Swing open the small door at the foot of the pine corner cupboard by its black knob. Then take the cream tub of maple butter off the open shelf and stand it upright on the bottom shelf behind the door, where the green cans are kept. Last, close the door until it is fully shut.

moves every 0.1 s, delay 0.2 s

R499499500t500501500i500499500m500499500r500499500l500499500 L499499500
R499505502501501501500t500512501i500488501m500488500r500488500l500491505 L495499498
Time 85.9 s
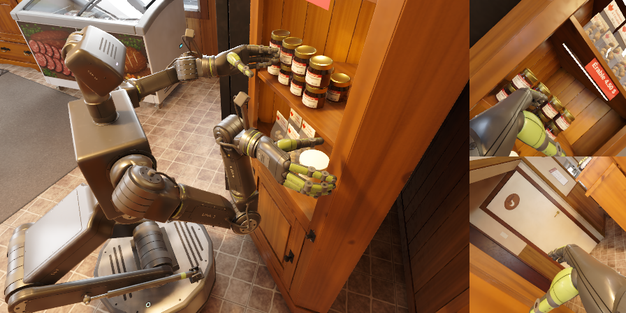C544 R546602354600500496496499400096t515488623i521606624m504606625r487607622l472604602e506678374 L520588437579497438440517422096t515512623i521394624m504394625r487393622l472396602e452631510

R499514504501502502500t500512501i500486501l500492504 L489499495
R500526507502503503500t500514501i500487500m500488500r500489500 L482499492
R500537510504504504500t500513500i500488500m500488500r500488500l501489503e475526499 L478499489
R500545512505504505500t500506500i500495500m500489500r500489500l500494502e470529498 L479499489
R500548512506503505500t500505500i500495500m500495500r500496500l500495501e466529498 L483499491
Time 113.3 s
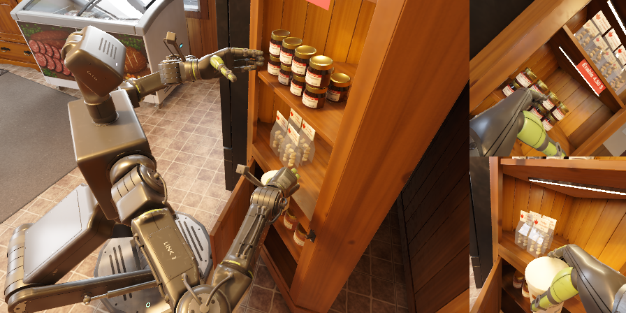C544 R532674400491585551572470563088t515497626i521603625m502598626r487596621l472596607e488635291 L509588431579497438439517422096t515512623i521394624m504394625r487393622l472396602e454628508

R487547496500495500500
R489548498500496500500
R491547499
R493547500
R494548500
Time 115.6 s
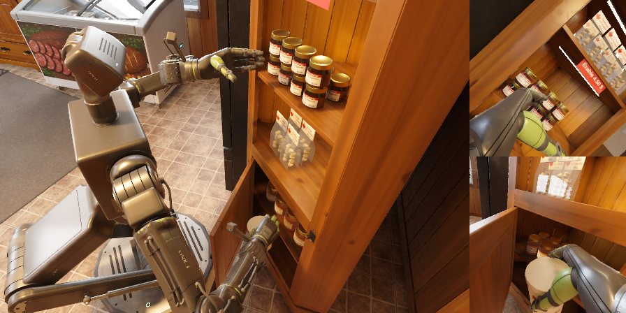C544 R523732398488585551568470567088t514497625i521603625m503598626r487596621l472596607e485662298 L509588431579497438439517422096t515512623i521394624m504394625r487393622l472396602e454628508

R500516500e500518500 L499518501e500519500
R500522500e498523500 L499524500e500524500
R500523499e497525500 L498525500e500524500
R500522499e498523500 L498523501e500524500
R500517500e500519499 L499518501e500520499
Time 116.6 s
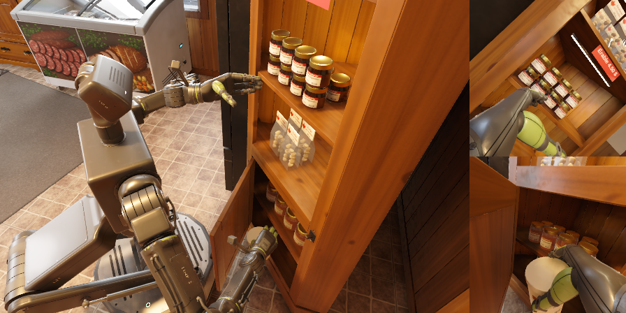C544 R523752398488585551568470567088t514497625i521603625m503598626r487596621l472596607e484683298 L509608431579497438440517422096t515512623i521394624m504394625r487393622l472396602e454648508

R500517500e501518499 L499519501e500520500
R500517500e501518499 L499519501e500519500
R500516499e501516498 L499517501e501518499
R500511499e503511498 L499512500e501515499
R500504500e502506498 L499505500
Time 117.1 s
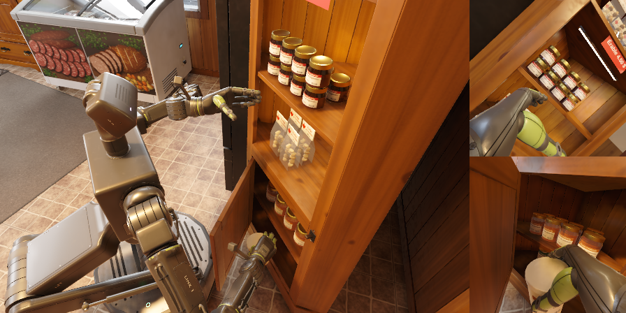C544 R523763398488585551568470567088t514497625i520602625m503598626r487596621l472596607e484694298 L509620431579497438440517422096t515512623i521394624m504394625r487393622l472396602e454659508

Re501502500 L499501501
hold
hold
R499498500
hold
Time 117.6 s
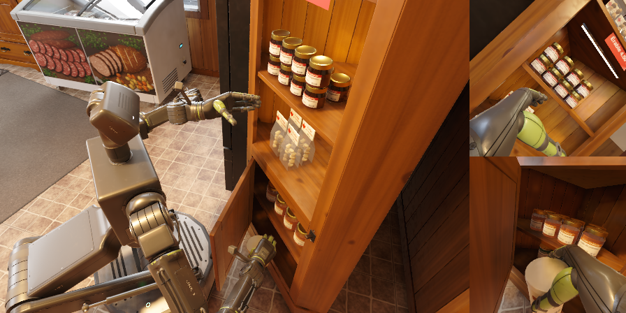C544 R523767398488585551568470567088t514497625i520602625m503598626r487596621l472596607e485698298 L509623431579497438439517422096t515512623i521394624m504394625r487393622l472396602e454663507

R501504501500501500500
R503513503501503500500
R505523506501505500500e490529512
R508530510502506501500e481541517
R511534513502508501500e484541523
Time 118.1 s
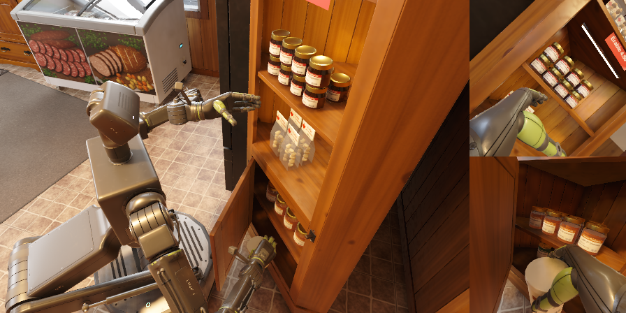C544 R524771399489585552570469564088t514497625i520602625m503598626r487596621l472596607e484701299 L509623431579497438439517422096t515512623i521394624m504394625r487393622l472396602e454663507

R514532516502510501500e493533526
R518527520503512501500e510520527
R521522523503513501500t502518503i496486503e523510529
R524517525502514501500
R524512527502514501500
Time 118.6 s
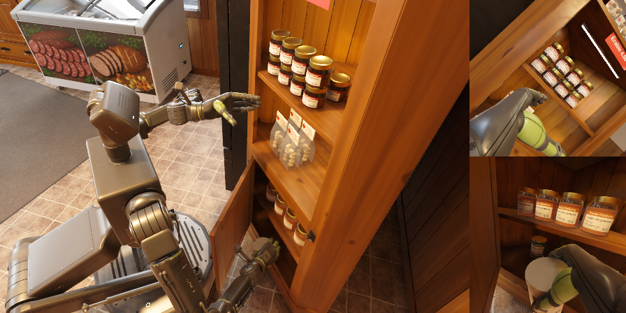C544 R532788409497581558582469549088t514497625i520602625m503598626r487596621l472596607e480719311 L509623431579497438440517422096t515512623i521394624m504394625r487393622l472396602e454663507

R525508529502513501500
R524506529502513501500
R522504527502512500500
R520503525501510500500t501519503i497486503m504489500 L499499500
R519502523501509501500
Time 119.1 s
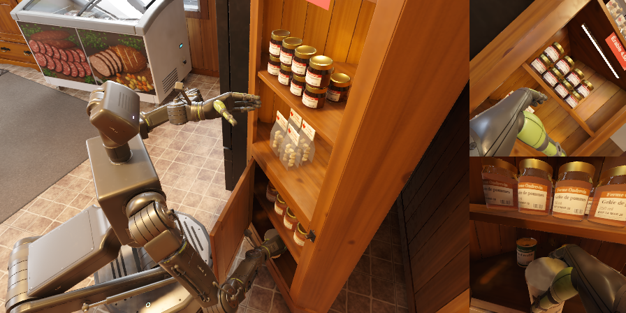C544 R546795425509579561592470525091t514494625i520603625m503598626r487596621l472596607e489725330 L509623431579497438440517422096t515512623i521394624m504394625r487393622l472396602e454663507

R516502520501508500500
R513504516501507500500
R512506513501506500500
R508508509501504500500
R503509505
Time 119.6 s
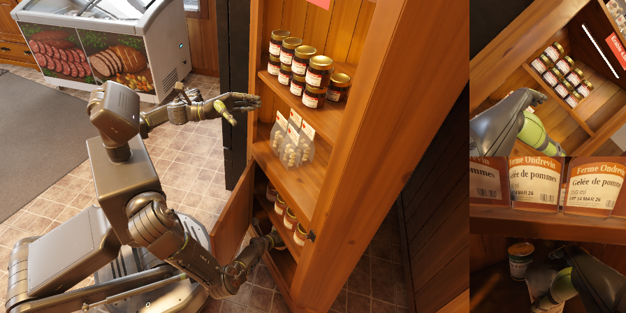C544 R555798436518577561595470510090t514495625i520602625m503598627r487596621l472596607e491729347 L509623431579497438440517422096t515512623i521394624m504394625r487393622l472396602e455663507

R501505501
R498503499
hold
hold
R500498500500500500500
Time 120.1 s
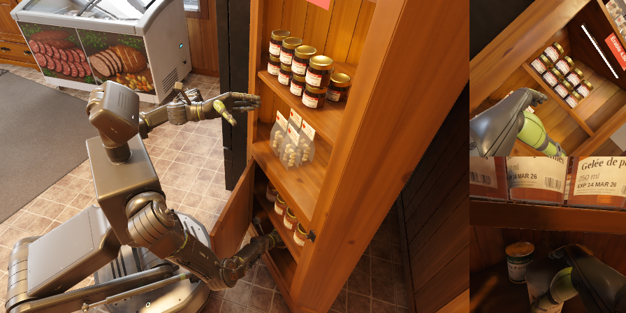C544 R557801438520576562595470507090t515495625i521603625m504598627r487596621l472596607e489731354 L509623431579497438439517422096t515512623i521394624m504394625r487393622l472396602e455663507

hold
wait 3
R500498500
hold
Rt499518503
hold
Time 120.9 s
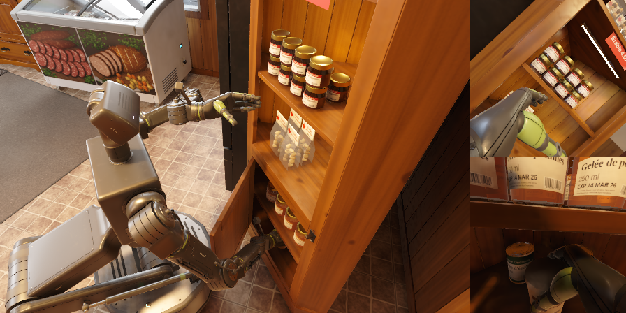C544 R557800438520576562595470507090t515495625i521602625m504598627r487596621l472596607e489731354 L509623431579497438440517422096t515512623i521394624m504394625r487393622l472396602e454663507

R500499500t500512502i497492502m502493500l500501500
Rt501504501i500499500m500499500
Rt501500500i500502499m500502500r500502500l500501499
Rt501497499i500504498m501504500r500504500l500503499
Rt501494498i500509496m501509498r500512500l500508496
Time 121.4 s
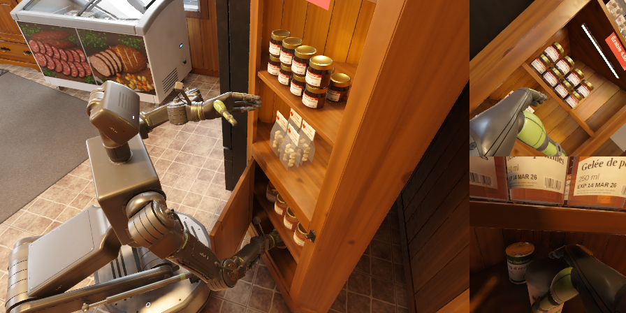C544 R557800438520576562595470507091t513494625i521603625m503598627r487596621l472596607e489731354 L509623431579497438439517422096t515512623i521394624m504394625r487393622l472396602e455663507

Rt502487493i500515491m501515493r500517495l500515491
Rt502486492i500514492m500512494r500514495
Rt501491494i500505496
Rt502499499r500502499l500503498
Rt499502501i500498501
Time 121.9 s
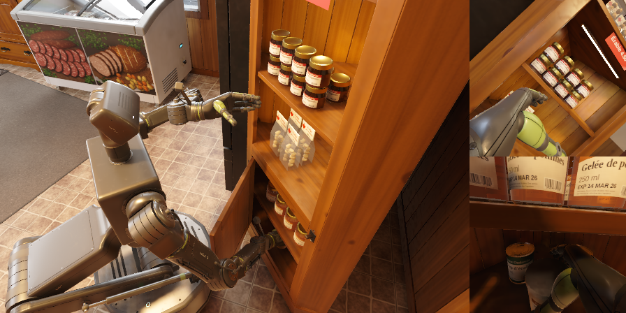C544 R557800438520576562595470507096t515480618i521615619m504613621r487614618l472610598e489731354 L509623431579497438439517422096t515512623i521394624m504394625r487393622l472396602e455663507

Ri500499501
Rt501500501
hold
Rt500500501
Rt498501500
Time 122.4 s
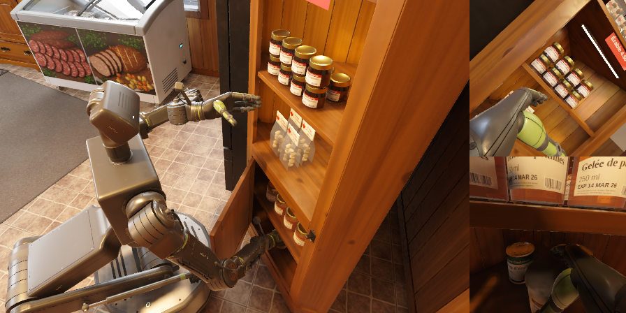C544 R557800438520576562595470507096t515479618i521615619m504615620r487615617l472612597e489731354 L509623431579497438439517422096t515512623i521394624m504394625r487393622l472396602e455663507

hold
hold
R499497492 L498504501502501503500
R497494484499500501500 L497510501504502506500
R497490479 L495516501506504510500
R497487478 L494521501507505513500
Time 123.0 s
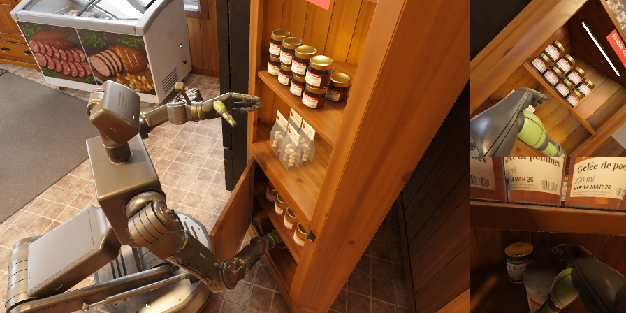C544 R557800435520577561595470507096t515479618i521615619m504615620r487615617l472612597e489731352 L509625431578500437438516423096t515512623i521394624m504394625r487393622l472396602e454663508

R493489474499500500500 L492524500508506515500
R488492469498500501500 L492525500509506516500e490494509
R482495463497500501500 L491525500510506516500
R477497460496500501500 L491526499510506516500
R473500459495499502500 L490527497509505516500
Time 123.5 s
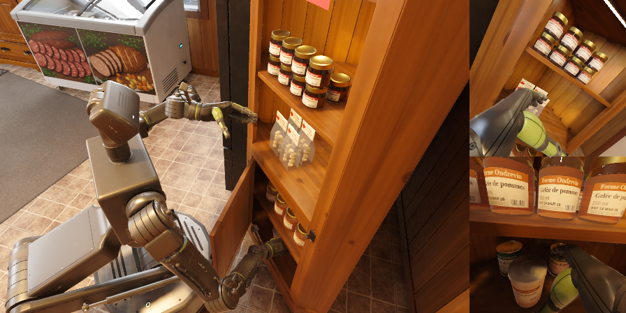C544 R553795421519578559596471508096t515479618i521615619m504615620r487615617l472612597e490727335 L505639431568529432428509432096t515512623i521394624m504394625r487393622l472396602e450663512

R472501458495499502500 L490527497509505516500
R473501456495500502500 L489528496510506515500
R475502455495500501500 L488529496510506515500e500493498
R480501454496499501500 L487529495510505516500
R483500452497499501500 L486530494510505516500
